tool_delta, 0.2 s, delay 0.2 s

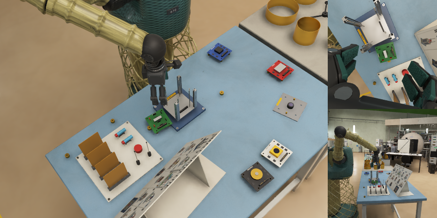R -92 964 753, 2 100 7, -6 7 -100, 100. Base. Camera 2056, -7 82 57, 100 8 0

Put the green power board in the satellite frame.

R482522574505497440500 B500500500
